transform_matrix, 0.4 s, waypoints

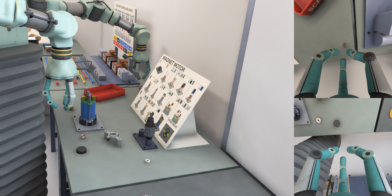R 421 -14 1000, 0 0 -100, 29 -96 0, 25, tips 0 -21 146, 18 10 147, -18 10 147. L 255 768 878, 4 2 -100, -93 36 -3, 21, tips 0 18 146, 16 -9 146, -16 -9 146. Base. Camera 1060 -669 1378, -43 83 -36, 87 49 8
right matrix: 0.958 0.288 -0.005 0.421 0.288 -0.958 0.001 -0.014 -0.004 -0.002 -1.000 1.000; gripper: 0.025; thumb: 0.000 -0.021 0.146; index: 0.018 0.010 0.147; middle: -0.018 0.010 0.147
left matrix: -0.363 -0.931 0.035 0.255 -0.931 0.364 0.021 0.768 -0.032 -0.025 -0.999 0.878; gripper: 0.021; thumb: 0.000 0.018 0.146; index: 0.016 -0.009 0.146; middle: -0.016 -0.009 0.146
base: 0.000 0.000 0.000

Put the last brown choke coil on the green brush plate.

right matrix: 0.958 0.288 -0.006 0.421 0.288 -0.958 0.002 -0.015 -0.005 -0.004 -1.000 1.000; thumb: 0.000 -0.020 0.146
left matrix: -0.328 -0.944 0.046 0.254 -0.944 0.330 0.032 0.775 -0.046 -0.032 -0.998 0.822; middle: -0.017 -0.009 0.147
